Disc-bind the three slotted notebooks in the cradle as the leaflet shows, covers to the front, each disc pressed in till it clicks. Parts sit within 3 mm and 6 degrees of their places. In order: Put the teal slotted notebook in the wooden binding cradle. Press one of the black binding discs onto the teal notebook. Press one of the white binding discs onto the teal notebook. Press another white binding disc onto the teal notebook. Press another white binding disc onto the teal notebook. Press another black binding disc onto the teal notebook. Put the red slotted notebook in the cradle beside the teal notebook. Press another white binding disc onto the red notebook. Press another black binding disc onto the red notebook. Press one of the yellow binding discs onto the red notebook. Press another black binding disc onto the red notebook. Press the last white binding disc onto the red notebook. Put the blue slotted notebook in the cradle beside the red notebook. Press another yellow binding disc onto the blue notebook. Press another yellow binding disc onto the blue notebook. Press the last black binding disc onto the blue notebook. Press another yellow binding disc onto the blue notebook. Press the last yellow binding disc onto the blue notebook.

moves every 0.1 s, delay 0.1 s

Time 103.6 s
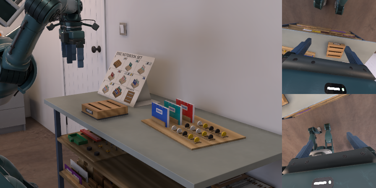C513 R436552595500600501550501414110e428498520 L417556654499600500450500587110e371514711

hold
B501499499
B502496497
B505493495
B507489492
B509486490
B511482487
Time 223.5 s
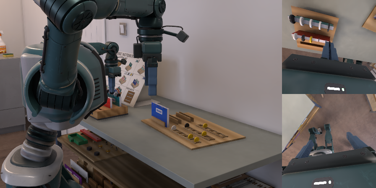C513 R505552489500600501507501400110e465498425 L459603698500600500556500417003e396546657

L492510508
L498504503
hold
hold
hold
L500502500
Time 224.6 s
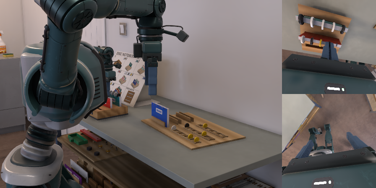C513 R505552488500600501507501400110e465498425 L456610701500600500556500417003e396546657

hold
L500508500
L500502500
L500496500
L500495500
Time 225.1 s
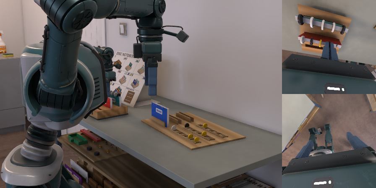C513 R505553489500600501507501400110e465498425 L456609701500600500556500417003e396546657

hold
hold
hold
L500502500
L500504500
hold
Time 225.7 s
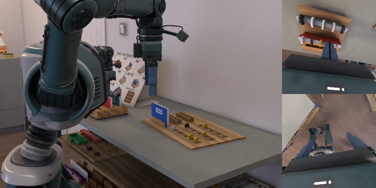C513 R505552489500600501507501400110e465498425 L456609701500600500556500417003e396546657

hold
L500501500500500500517
hold
hold
hold
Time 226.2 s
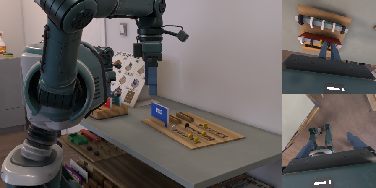C513 R505552489500600501507501400110e465498425 L456610701500600500556500417021e396546657

L500498499
L501490498e500501500
L504482496e500501500
L516480488e503501502
L527483478500501500500
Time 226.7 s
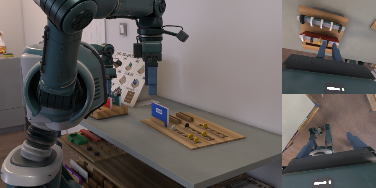C513 R505552489500600501507501400110e465498425 L460602697500600500556500417020e396546657

L535488471
L538493467500501500500
L539497466500502500500
L539499467
L539499467500501500500
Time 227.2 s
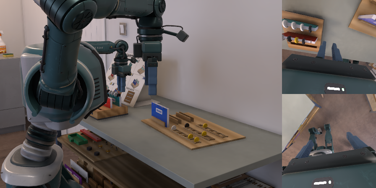C513 R505552489500600501507501400110e465498425 L479600681500600500553500415020e406546662

L539500466
L540500466499501500500
L540500466499502500500
L539500466
L539500466500501499500
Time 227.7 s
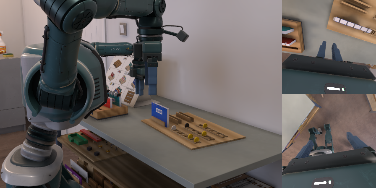C513 R505552489500600501507501400110e465498425 L501599662499600500551500414020e426549669

L539501466500501499500
L539502466500502500500
L539505467
L538509468500501499500e545507495
L535517469500501499500e541507492
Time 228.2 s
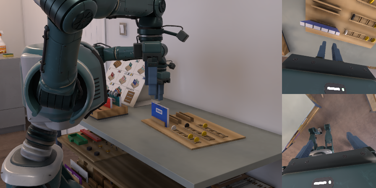C513 R505552489500600501507501400110e465498425 L522602643499600500549500413020e452554668

L532525472500502499500e536508491
L525535478
L517540485500501500500
L508537492500501500500
L503528498
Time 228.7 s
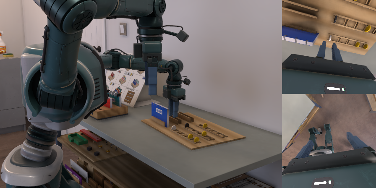C513 R505552489500600501507501400110e465498425 L534620633499600500547500412020e466560664

L501515500
hold
hold
hold
L500505501
L500511501
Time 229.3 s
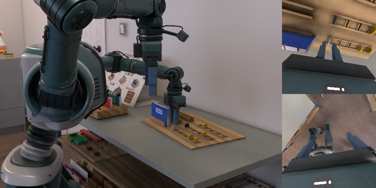C513 R505552489500600501507501400110e465498425 L534624633500600500547500412020e467561664

L500513500
L500511500
L500506500
hold
hold
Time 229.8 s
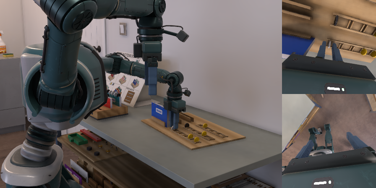C513 R505552489500600501507501400110e465498425 L534629633500600500547500412020e467563663

L500500500500501500480
hold
hold
hold
hold
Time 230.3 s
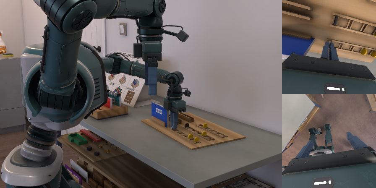C513 R505552489500600501507501400110e465498425 L534629633500600500547500411004e467563663

hold
L500498500
L500488500500499500500
L499475501
L495462504500499500500
L489454509500499500500
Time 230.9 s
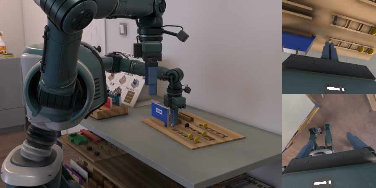C513 R505552489500600501507501400110e465498425 L533619634500600500548500412004e465560664

L481456516500499500500
L473463522500498500500
L467473528
L462483532500499501500
L460491533
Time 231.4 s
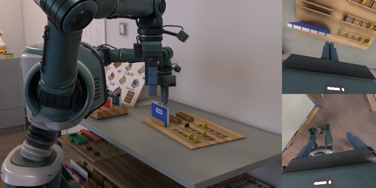C513 R505552489500600501507501400110e465498425 L518601647501600500550500413003e446553669

L459497534500499501500
L459499535500498501500
L459500535
L458500534500498500500e455493492
L458500534e459497490
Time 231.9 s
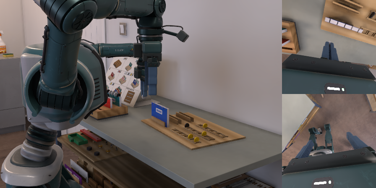C513 R505552489500600501507501400110e465498425 L497600664500600500552500414003e420548667

L459500534500499500500e463494488
L459501535500499501500e466493487
L458501535500498501500e471495487
L459502534e474496487
L459505533500499500500e476498487
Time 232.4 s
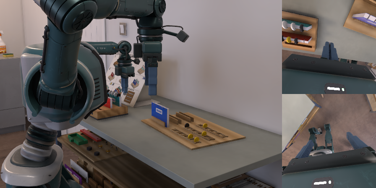C513 R505552489500600501507501400110e465498425 L474600683500600499554500416003e402545660

L462507531e481500489
L472511523501499500500e487500492
L483513514501499501500e495501497
L493509506
hold
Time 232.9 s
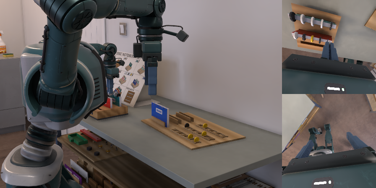C513 R505552489500600501507501400110e465498425 L459605696500600500556500417003e396545656

L500500500
hold
L500500500
L500502500
L500505500
L501508500
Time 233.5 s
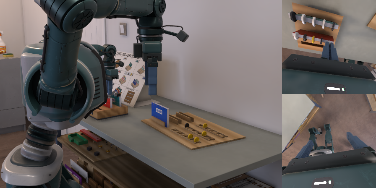C513 R505552489500600501507501400110e465498425 L459606696500600500556500417003e396545656

L501510500
L500512500
L499512500
hold
L499509500
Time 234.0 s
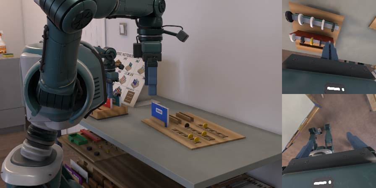C513 R505553488500600501507501400110e465498425 L459609696500600501556500417003e396545657

L500502500
L500497500
L500495500
hold
hold
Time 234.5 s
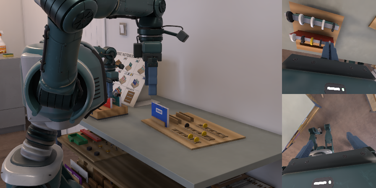C513 R505552489500600501507501400110e465498425 L459608696500600500556500417003e396545657

hold
L500502500
L500504500
hold
hold
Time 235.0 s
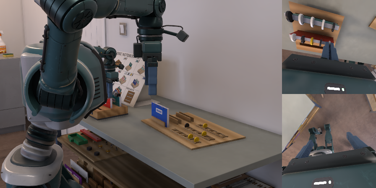C513 R505552489500600501507501400110e465498425 L459609696500600500556500417003e396545657

L500501500500500500517
hold
hold
hold
L500498500
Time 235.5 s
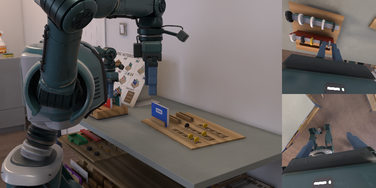C513 R505552489500600501507501400110e465498425 L459609696500600500556500417020e396545657

L502489499500503500500
L504481497500507500500e500502500
L511481493500512500500
L519485489500516500500
L524490487499518500500
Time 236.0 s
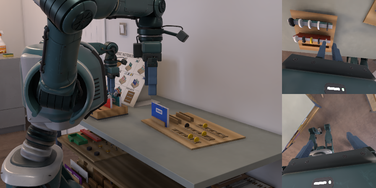C513 R505552489500600501507501400110e465498425 L464601693500600500540500408020e398545658

L525494486499518500500
L525497485500518500500
L525499485500518500500
L525499485500518500500
L526500485500519500500
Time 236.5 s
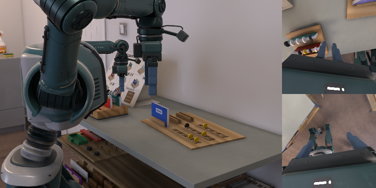C513 R505552489500600501507501400110e465498425 L478599684500600500506500400020e406546662

L526500485500518500500
L525500485500518500500
L525500485500518500500
L526500485499518500500
L525500485499518500500
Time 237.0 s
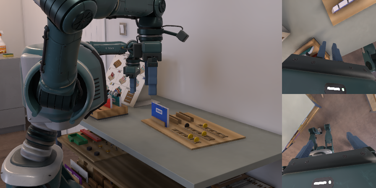C513 R505552489500600501507501400110e465498425 L492599676500600500471500404020e418547667

L525501485500518500500
L525500485500518499500
L525500485500518499500
L525500485500518500500
L526500485500518500500
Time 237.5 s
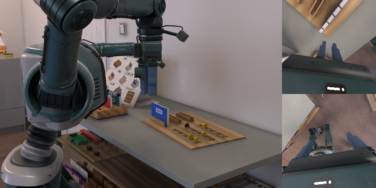C513 R505552489500600501507501400110e465498425 L506600668500600500440500420020e431550669

L526500485500518500500
L525502485500518500500
L524505485500518500500
L521509487500518500500
L514516492500514500500
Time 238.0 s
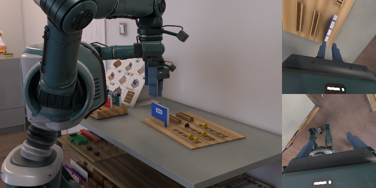C513 R505552489500600501507501400110e465498425 L519602660500600500416500446020e445553669

L506519496500509500500
L502513499
hold
hold
hold
L499504501500500500508
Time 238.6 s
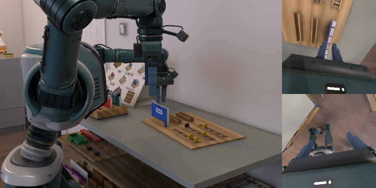C513 R505552489500600501507501400110e465498425 L521607659500600500412500453020e447554669

L499510501
L499517501
L499521501
L499519501
L500512500e500499501
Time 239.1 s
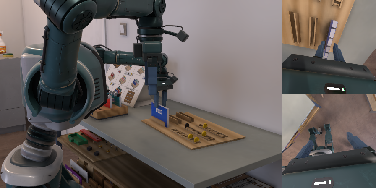C513 R505552489500600501507501400110e465498425 L520615659499600500412499453028e447555669

L500505499e500498500
L501501500e500498501
L500501500500501500500
hold
hold
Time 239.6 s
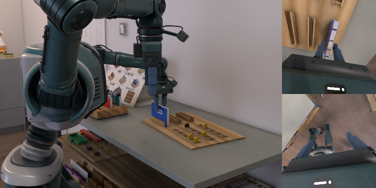C513 R505552489500600501507501400110e465498425 L521617659500600500411500454028e447555669

L500499500500500500472
hold
hold
hold
hold
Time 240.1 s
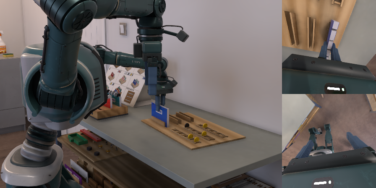C513 R505552489500600501507501400110e465498425 L521617659500600500411500454012e447555669

hold
L500498500
L500489500
L499476501
L494463503500499500500
L487455506500498500500
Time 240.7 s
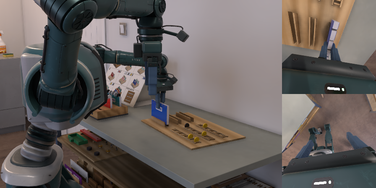C513 R505552489500600501507501400110e465498425 L520607660500600500412500453012e445553669

L476458512
L465466517500499500500
L458475520499498500500
L455482523
L453488524500498501500
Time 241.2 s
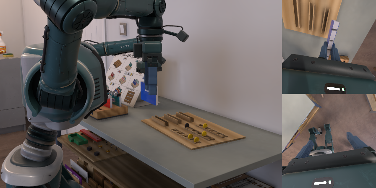C513 R505552489500600501507501400110e465498425 L503591668500600500413500451012e426549668

L452491524e458498491
L451494524500499500500
L451497524500498500500
L451499524
L452499524500498500500e465489481
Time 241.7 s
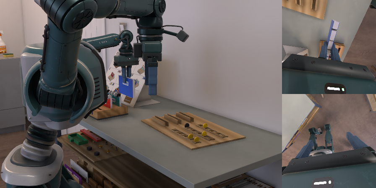C513 R505552489500600501507501400110e465498425 L476587681500600500414500448012e403548661

L451499524e469491481
L451499524500499501500
L453504523500498501500
L455511522
L464525517501499500500e485507488
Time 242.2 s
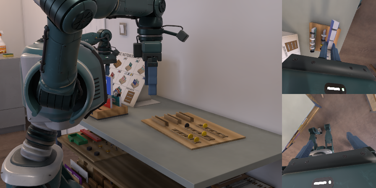C513 R505552489500600501507501400110e465498425 L450589694500600499416500446012e388545651

L476537512501498500500e490511492
L488536506e495508496
L495528502e498508499
L499516500e500503500
hold
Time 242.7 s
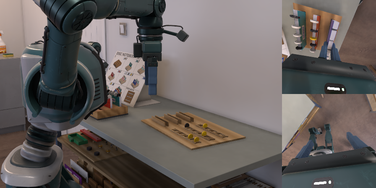C513 R505552489500600501507501400110e465498425 L440605699500600500417500444012e385549648

hold
hold
L500502500
L501504500501500501500
L501508499
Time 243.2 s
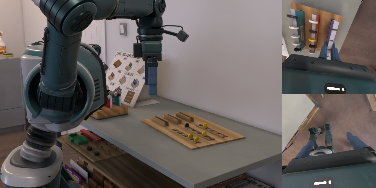C513 R505552489500600501507501400110e465499425 L440607699499600501417500444012e385549648

L500512499
L500517500
L500521500
L500517500
L500511500
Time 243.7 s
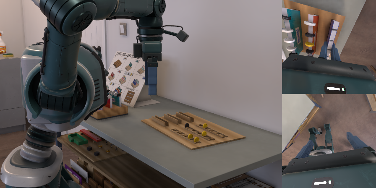C513 R505552489500600501507501400110e465499425 L441615699499600501417500444012e386550649

L500505500
hold
hold
L500501500500500500510
L500501500500500500508
hold
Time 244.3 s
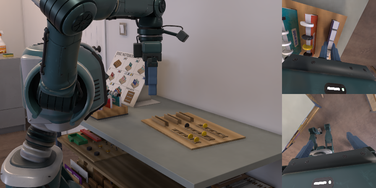C513 R505552489500600501507501400110e465499425 L440617699500600501417500444019e386551649

hold
L500494500e500502500
L500483500e499499499
L502470499500497500500e498495498
L505458496500493500500e501490500
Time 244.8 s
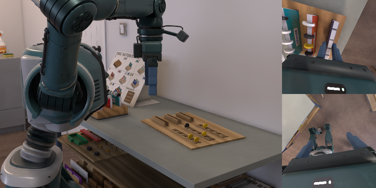C513 R505552489500600501507501400110e465499425 L441610699499600501418500443020e385550648

L513458488500490500500e502490501
L525466478500488500500
L534479471500487500500
L538492466500486500500
L541498464500486500500
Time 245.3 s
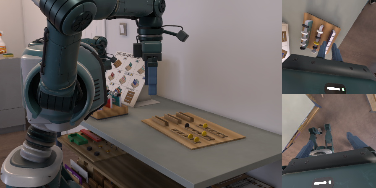C513 R505552489500600501507501400110e465499425 L455595686499600501433500425020e389545651

L541500463499487499500e520501515
L541501463499487499500e524504517
L541501464500487499500e528504518
L541502464500486500500
L541502463500486500500
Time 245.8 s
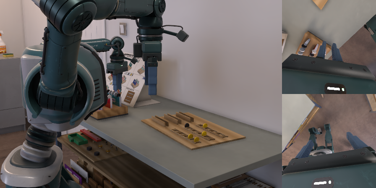C513 R505552489500600501507501400110e465499425 L475595668499600501452500412020e403546661

L541502463500487499500
L540502464499487499500
L540503463499486499500
L541504463500486499500
L541504463500487500500
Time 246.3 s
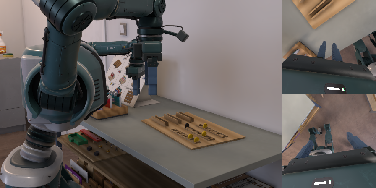C513 R505552489500600501507501400110e465499425 L497596647499600500476500403020e430550669

L540505464500487500500
L540506464500486499500
L540507463500486499500
L540508464500487499500e554508487
L540509464500487499500
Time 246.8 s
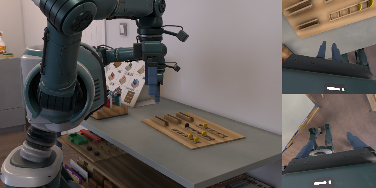C513 R505552489500600501507501400110e465499425 L520600627499600500502500400020e461557666

L539510464500487499500
L538512464500487499500
L538515465500486499500
L537518466500486499500
L535524469500487499500
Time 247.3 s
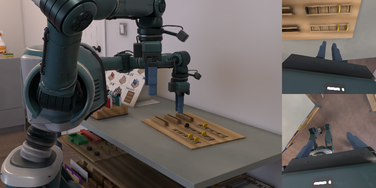C513 R505552489500600501507501400110e465499425 L541606607499600500527500404020e486562652

L532531472500487499500
L523533480500489499500
L513531489500492499500
L505523497500495499500
L501510500
